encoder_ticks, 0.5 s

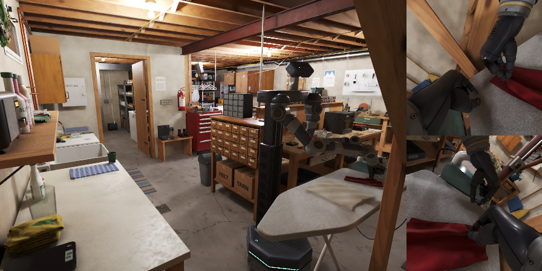R joints -15 53 -48 41 68 -52 -51, 519 185 63, 1 9 -100, 13 99 9, 0, tips 15 39 126, 17 52 126, 6 45 63, -10 43 56, -22 42 51. L joints 67 6 -44 97 37 -58 -34, 505 283 80, 26 -14 -96, -96 10 -27, 1, tips 15 -35 125, 16 -58 126, 6 -44 74, -10 -40 66, -21 -39 60. Torso joints 701. Base. Camera 917 -1456 630, -78 58 -21, 60 80 -1
1881,2646,1499,2514,2824,1453,1470,0,15,39,126,17,52,126,6,45,63,-10,43,56,-22,42,51,2809,2111,1546,3150,2464,1391,1663,1,15,-35,125,16,-58,126,6,-44,74,-10,-40,66,-21,-39,60,701,0,0,2048

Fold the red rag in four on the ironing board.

1966,2592,1503,2609,2875,1469,1418,0,17,58,119,20,35,119,6,45,62,-10,43,56,-21,41,51,2809,2111,1546,3149,2464,1392,1663,1,15,-35,125,16,-58,126,6,-44,74,-10,-40,66,-21,-39,60,701,0,0,2048
